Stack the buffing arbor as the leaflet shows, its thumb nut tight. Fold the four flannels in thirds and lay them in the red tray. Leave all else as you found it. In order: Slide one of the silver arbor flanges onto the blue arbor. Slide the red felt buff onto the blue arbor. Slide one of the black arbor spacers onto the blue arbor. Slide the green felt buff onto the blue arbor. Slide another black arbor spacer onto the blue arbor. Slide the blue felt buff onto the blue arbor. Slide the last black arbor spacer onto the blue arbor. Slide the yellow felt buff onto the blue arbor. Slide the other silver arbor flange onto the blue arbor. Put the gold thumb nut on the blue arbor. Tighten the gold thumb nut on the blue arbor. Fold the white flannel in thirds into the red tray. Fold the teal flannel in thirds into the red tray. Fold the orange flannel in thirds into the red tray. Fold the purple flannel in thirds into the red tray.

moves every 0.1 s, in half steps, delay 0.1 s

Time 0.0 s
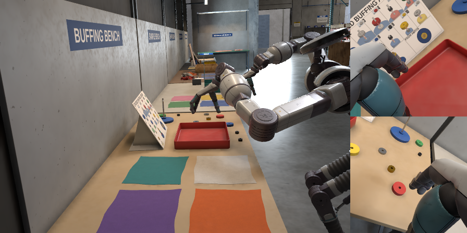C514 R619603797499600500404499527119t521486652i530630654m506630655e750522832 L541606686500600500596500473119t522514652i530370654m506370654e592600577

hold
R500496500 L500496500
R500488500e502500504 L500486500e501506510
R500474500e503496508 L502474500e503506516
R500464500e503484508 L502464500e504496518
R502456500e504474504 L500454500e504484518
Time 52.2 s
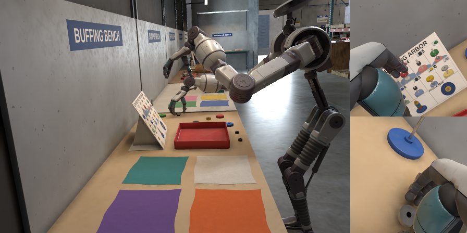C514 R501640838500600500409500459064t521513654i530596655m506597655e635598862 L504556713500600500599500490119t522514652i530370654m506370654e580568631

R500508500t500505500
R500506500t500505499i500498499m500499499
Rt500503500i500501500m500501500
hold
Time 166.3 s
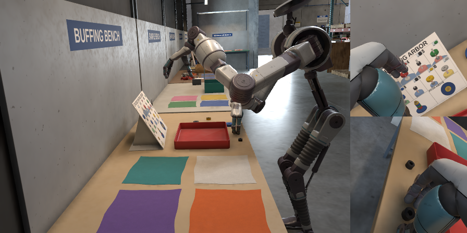C514 R589643706500600500466500406042t521527653i530589655m506589654e647630823 L504556713500600500599500490119t522514652i530370654m506370654e580567631

R500504500
R500500500
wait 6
Rt500502500i500499500m500499500
Rt500506500i500495500m500496500
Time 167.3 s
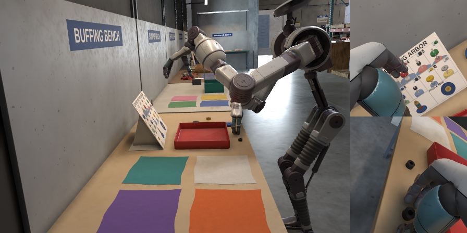C514 R589644706500600500466500406042t521527653i530589655m506589654e647630823 L504556713500600500599500490119t522514652i530370654m506370654e580567631

Rt500509500i500492500m500492500
Rt500510500i500489500m500490500
Rt500511500i500489500m500489500
Rt500510500m500489500
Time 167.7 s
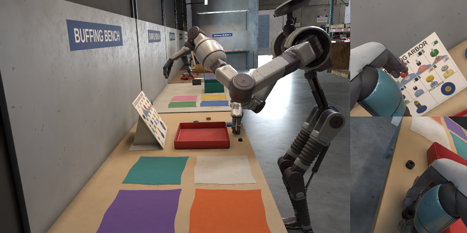C514 R589643706500600500466500406020t521538653i530578655m506578654e647630823 L504556713500600500599500490119t522514652i530370654m506370654e580567631

Rt500503499i500497499m500499500
Rt501507497i500496498m500501499
Rt501510496i500494497m500500498
Rt501509497i500495498
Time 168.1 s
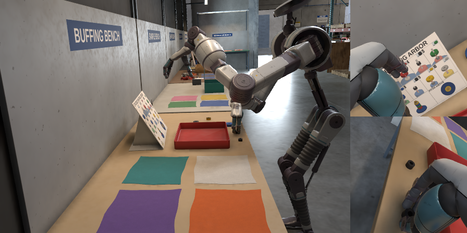C514 R589644706500600500466500406015t522541653i530576654m505577654e647630823 L504556713500600500599500490119t522514652i530370654m506370654e580567631

Rt500505499i500496499
Rm501498500
hold
Rt501505499
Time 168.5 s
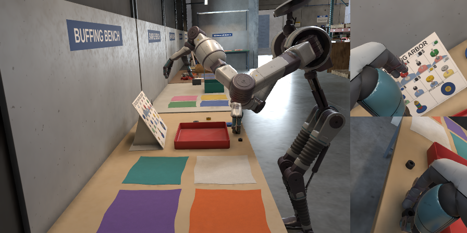C514 R589644706500600500466500406015t521541653i530576654m506577654e647630823 L504556713500600500599500490119t522514652i530370654m506370654e580567631

hold
hold
R500496500
R500494500
R500490500
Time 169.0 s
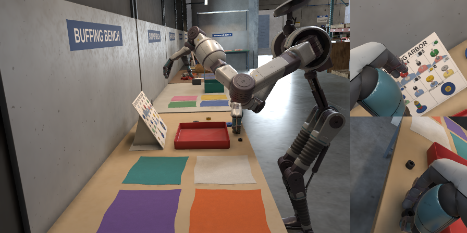C514 R589643706500600500466500406015t521541653i530575654m506577654e647630823 L504556713500600500599500490119t522514652i530370654m506370654e580567631

R500486500
R498484500
R500484500
hold
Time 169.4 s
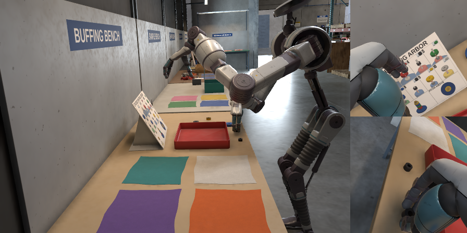C514 R589640706500600500466500406015t521541653i530575654m506577654e645630823 L504556713500600500599500490119t522514652i530370654m506370654e580567631

hold
hold
R500486500
R500466502
R502444502
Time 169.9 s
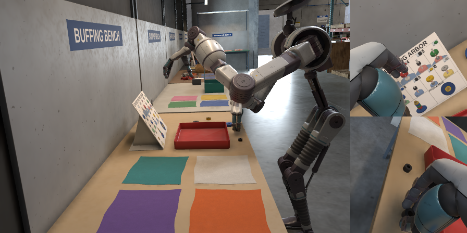C514 R589639706500600500466500406015t521541653i530575654m506577654e645629823 L504556713500600500599500490119t522514652i530370654m506370654e580568631

R504428504
R501410506500504500500
R499400510500508500500
R490400523500516500500t502507498i499495499m500497499
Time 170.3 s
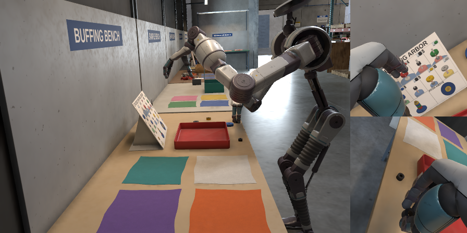C514 R590624707500600499465499406015t521541653i530575654m506577654e638627821 L504556713500600500599500490119t522514652i530370654m506370654e580567631

R479408538502524500500t502508498
R465428557500528500500t502509498i500494499
R452446572500530500500i500494498
R445466584500530500500t501508498
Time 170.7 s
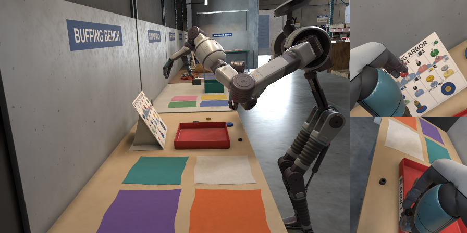C514 R586605714499600499452499412015t522541653i530576655m506576654e630622820 L504556713500600500599500490119t522514652i530370654m506370654e580567631

R442476587502528500500
R440484587502528500500e512488545
R439484585500528502500e513488541
R439486585500530502500
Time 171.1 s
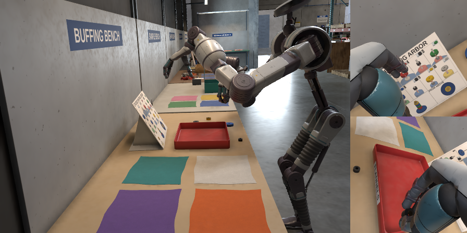C514 R574599732499600499435499424015t522541653i530575654m506576654e630618830 L504556713500600500599500490119t522514652i530370654m506370654e580567631

R437486585502530502500
R431486578502528502500t501507498
R424488572502528502500t501508498
R417490561502530500500t501507498
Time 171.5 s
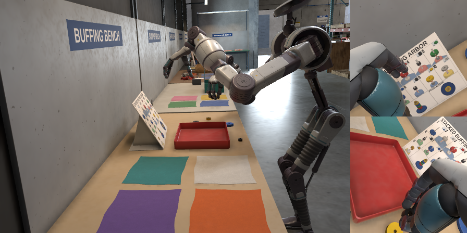C514 R561596749498600499421498439015t522541653i530575654m506576654e632615838 L504556713500600500599500490119t522514652i530370654m506370654e580567631

R409492553500530502500t501508498
R404494542500528502500
R401496534502528502500
R397496527502530502500
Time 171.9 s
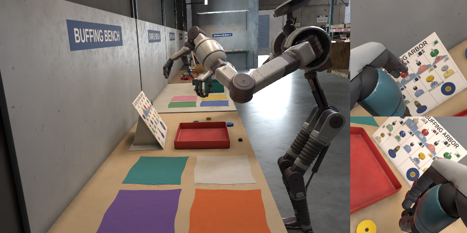C514 R540594762498600499409498459015t522541653i530575654m506576654e625610838 L504556713500600500600500490119t522514652i530370654m506370654e580567631

R395498525502530504500
R395498525502528504500
R397498525502528504500
R397498525500530502500
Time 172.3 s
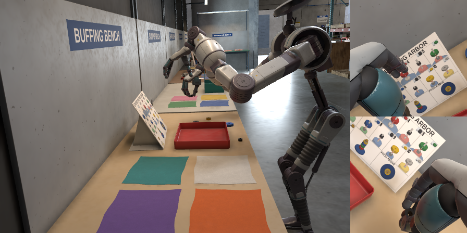C514 R521594767498600500403498477015t522541653i530575654m506576654e618607834 L504556713500600500600500490119t522514652i530370654m506370654e580567631

R397498525500530504500
R395498525502528504500
R397498525502528504500
R397498527502522504500
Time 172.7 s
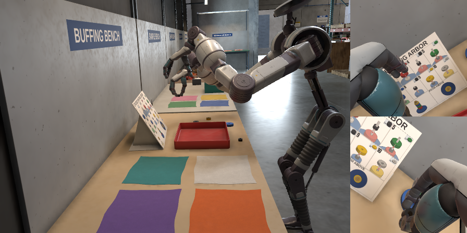C514 R500593773497600500400497497015t522541653i530575654m506576654e609601827 L504556713500600500600500490119t522514652i530370654m506370654e580567631

R399500530502516502500
R399500536
R402500540
R404502548
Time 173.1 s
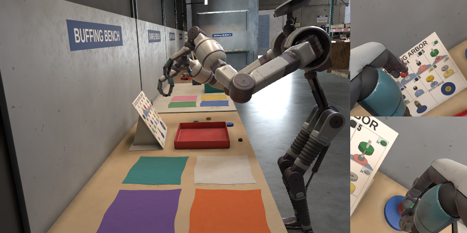C514 R476593781498600501401498510015t522541653i530575654m506576654e596589820 L504556713500600500600500490119t522514652i530370654m506370654e580567631

R409506551500500504500
R420510547
R432516540
R456520526
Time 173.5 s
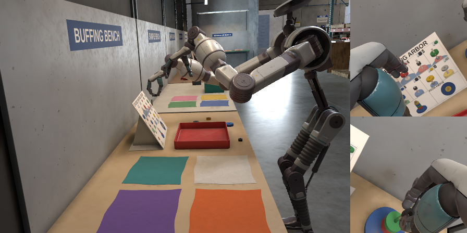C514 R460594790498600500401498510015t522541653i530575654m506576654e591581818 L504556713500600500600500490119t522514652i530370654m506370654e580567631

R477520512
R492518503
R498512500t500505499i500497499
R500508500
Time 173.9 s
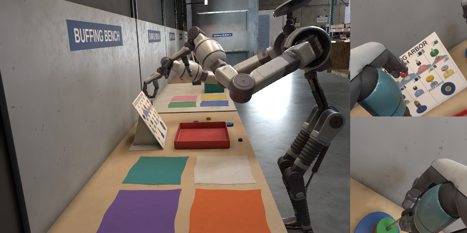C514 R454598794496600500401496510015t522541653i530575654m506576654e589579816 L504556713500600500600500490119t522514652i530370654m506370654e580567631

hold
hold
hold
R500502498
R502504498
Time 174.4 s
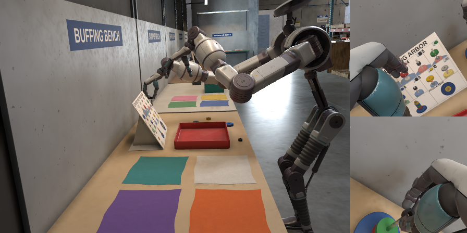C514 R454598794496600500401496510015t522540653i530575654m506576654e589579816 L504556713500600500599500490119t522514652i530370654m506370654e580567631

hold
R502504500t500507498i500495499m500497499
R500504500
R500506500
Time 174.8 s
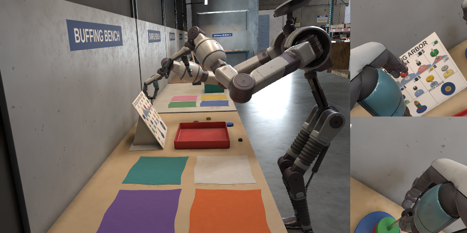C514 R454599794496600500401496510015t522541653i530575654m506576654e589579816 L504556713500600500599500490119t522514652i530370654m506370654e580567631

R500506500
R500504500t501507498
R500504500
R500504500
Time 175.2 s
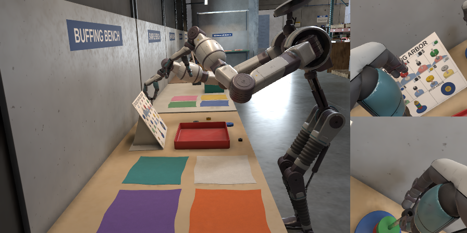C514 R454600794496600500401496510015t522541653i530575654m506576654e590580816 L504556713500600500599500490119t522514652i530370654m506370654e580567631

R500508500
R500510500
R500512500
R500512500
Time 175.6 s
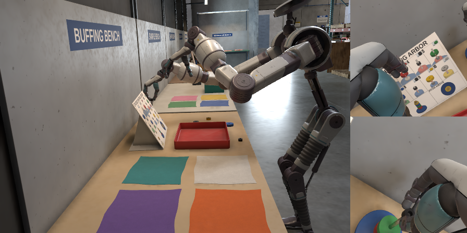C514 R454602794496600500401496510015t522541653i530575655m506576654e590581816 L504556713500600500599500490119t522514652i530370654m506370654e580567631

R500510500
R500510500
R500508500
R500508500
